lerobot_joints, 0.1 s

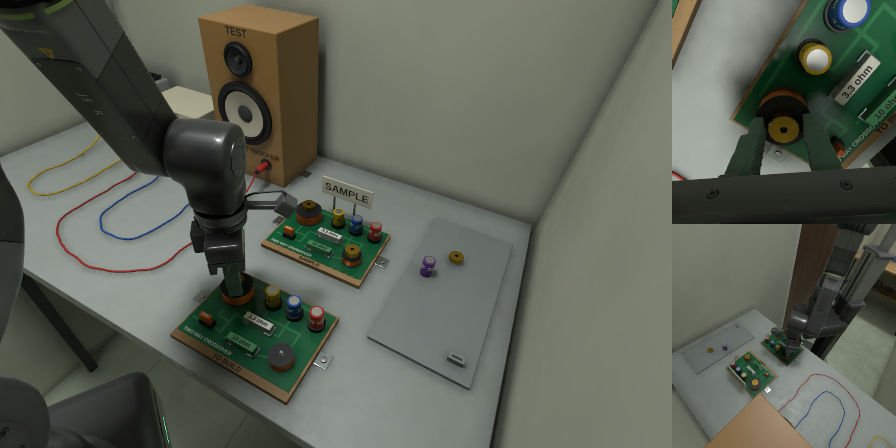R joints -53 39 117 0 25 -109, 314 226 853, 0 0 -100, -32 -95 0, 33. Torso joints 477. Base. Camera 243 -175 1310, 40 64 -66, 87 -50 5
{"j1.pos": -52.6, "j2.pos": 38.5, "j3.pos": 116.9, "j4.pos": 0.2, "j5.pos": 24.6, "j6.pos": -109.3, "grip.pos": 30, "t1.pos": 476.9, "forward.pos": 0.0, "left.pos": 0.0, "turn_left.pos": 0.0}

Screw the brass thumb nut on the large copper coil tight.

{"j1.pos": -52.6, "j2.pos": 38.5, "j3.pos": 116.9, "j4.pos": 0.0, "j5.pos": 24.8, "j6.pos": -139.1, "grip.pos": 30, "t1.pos": 476.9, "forward.pos": -0.1, "left.pos": 0.1, "turn_left.pos": 0.0}
